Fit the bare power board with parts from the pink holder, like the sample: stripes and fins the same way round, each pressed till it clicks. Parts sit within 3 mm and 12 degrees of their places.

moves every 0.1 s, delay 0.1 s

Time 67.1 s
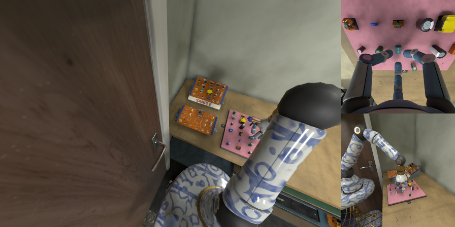C554 R629654324500600500582500557028t500478647i519511646m481511646e575542286

R501510500
R501514500
R501513500
R500510500
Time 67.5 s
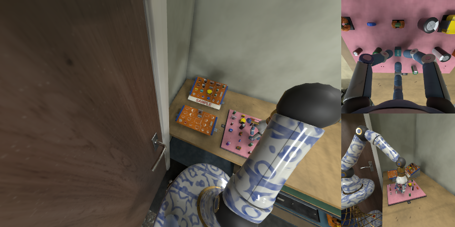C554 R629658324500600500582500558028t500478647i519511646m481511646e576544287

R500505500
hold
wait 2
Rt500506500i496498500m504498500
hold
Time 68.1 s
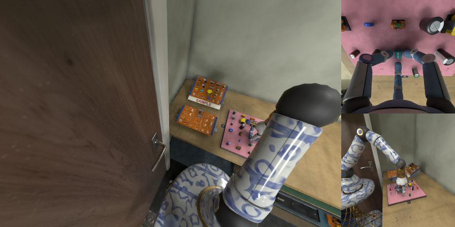C554 R629660324500600500582500558028t500478647i519511646m481511646e577545288

Rt500506500i496498500m504498500
Rt500506500i496497500m504498500
Rt500501500i496497500m504498500
Ri501500500m504497500
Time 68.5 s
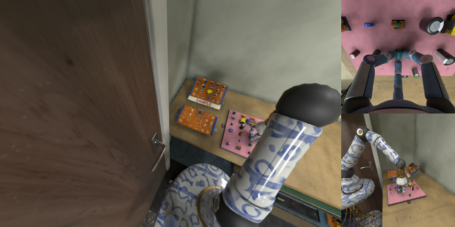C554 R629660324500600500582500558018t500484647i516509647m485509647e577545288

Ri501500499m504497500
Rm504497500
Rm505498500
Rm505498500
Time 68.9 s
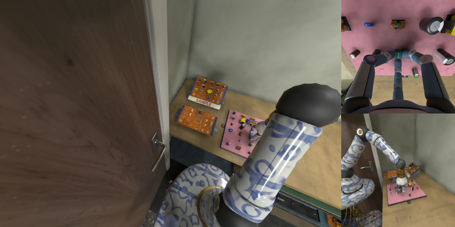C554 R629660324500600500582500558015t500484647i516510647m490505647e577545288

Rm505497500
Rt500503498i498499499m502499498
Rt500506497i494497497m505497496
Ri495497498m503498497
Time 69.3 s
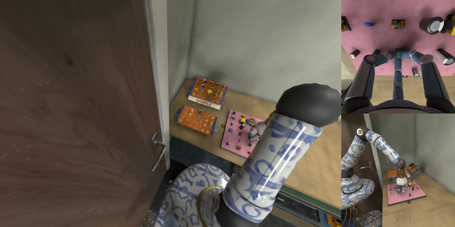C554 R629660324500600500582500558013t500484647i516510646m493504647e577545288

R500497500i495496498m504497497
R500492500t500506498i494496498m505497497
R497485501
R491476503
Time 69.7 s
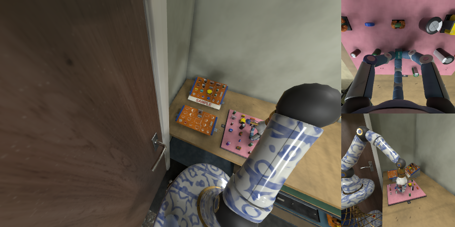C554 R629659324500600500582500558011t500485646i515509646m494504646e577544288

R479474507t500505498i494495497m505496497e479487491
R463477512
R449484517
R443490519500500500500
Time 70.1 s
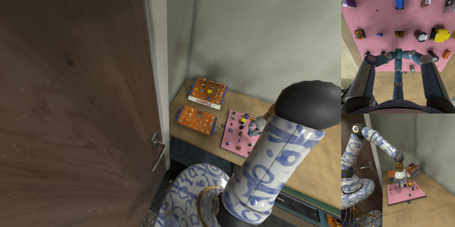C554 R617648328500600500582500558010t500486646i515509646m494504646e566538282

R441495520
R440498520
R440499521
R441499520
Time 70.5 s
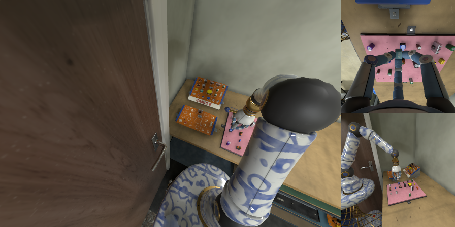C554 R595647335500600501582499558010t500486646i515509646m494504646e557535280

R441500520501500501500
R440500521
R440500521501500500500m504497498
R440500521e474505506
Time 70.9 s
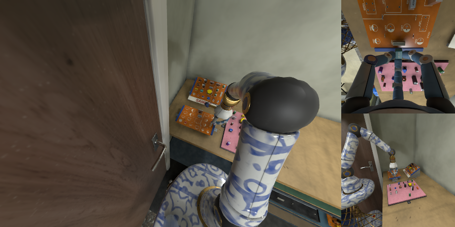C554 R570646344500600501582499557010t500486646i515509646m494504646e548535280

R442501520
R445502519
R453504516
R464506512501500501500i494494496m505496497
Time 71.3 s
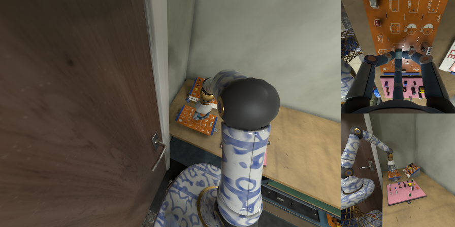C554 R545647352500600501582499557010t500486646i515509646m494504646e538538283

R478508507
R493509502
R501507499i495495497m504497498
R503504499
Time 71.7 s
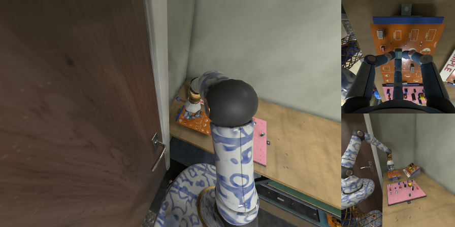C554 R535650355500600502582499557010t500485647i515509646m494503646e534541286

hold
hold
R500500500
hold
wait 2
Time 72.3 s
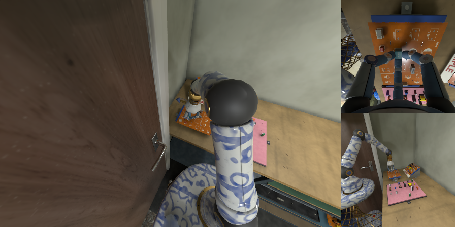C554 R535652355499600502582499557010t500485647i515509646m494503646e534541287

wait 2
R501500499
R502501498500501500500
R502501498
hold
R501501499
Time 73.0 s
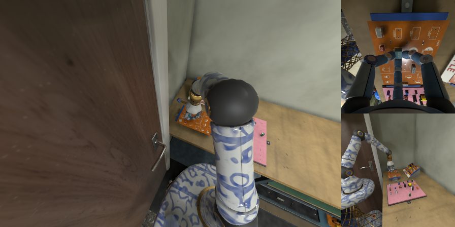C554 R536652355499600502582499557010t500485647i515509646m494503646e534541287

R502503499
R502503499
R500503500
hold
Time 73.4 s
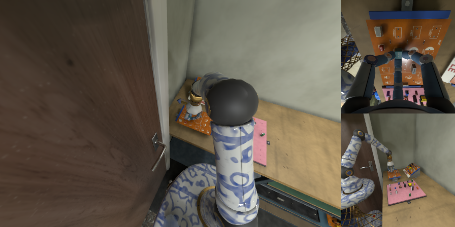C554 R536653354499600502582499557010t500485647i515508646m494503646e534541287

hold
hold
Rt500504498i496496498m502497498
Rt500502499i499499499m501499499
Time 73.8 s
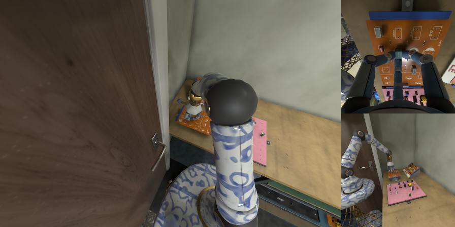C554 R536653355499600502582499557010t500485647i515508646m494503646e534542287

Rt500499500i501500500m499500500
Rt500499500i501501500m499501500
Rt500498500i502501500m498501500
Rt500498500i502501500m498502500
